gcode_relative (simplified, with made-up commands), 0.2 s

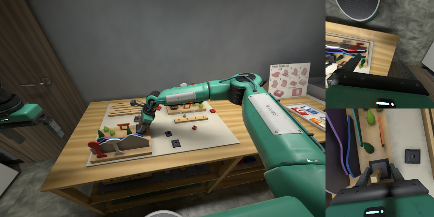R 592 46 70, 0 43 -90, 100 1 0, 60. L 431 365 255, 0 0 -100, 0 100 0, 110. Base. Head -9 39. Camera 140 -12 567, 76 -12 -63, -16 -99 0

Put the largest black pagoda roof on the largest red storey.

T1 G91 G1 X0.0 Y0.0 Z0.0 A0.0 B0.0 C0.0 S73.7
